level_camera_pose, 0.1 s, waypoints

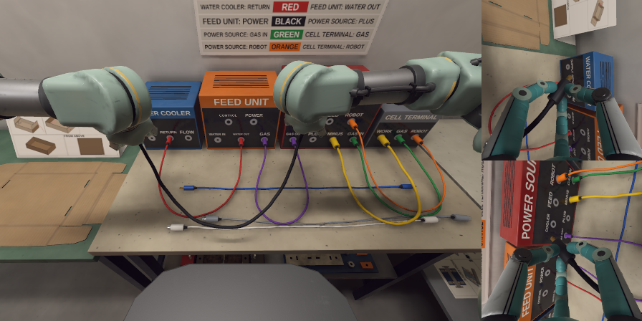R 178 297 446, 34 66 67, -35 75 -56, 15, tips 0 -12 145, 16 9 146, -15 8 146. L -265 295 396, -40 68 62, -41 -73 54, 16, tips 0 13 145, 16 -8 146, -15 -9 146. Base. Head 0 45. Camera 530, 0 71 71, 100 0 0
R545574362534566567465575444015t500500500i500500500m500500500 L434574349460568562459427554016t500500500i500500500m500500500 B500500500 E500500

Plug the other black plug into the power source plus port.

R551573362525565571473576440000t500501500i479495489m520498490 L452572350472568568469427560001t500499500i479504489m519504491 E500499
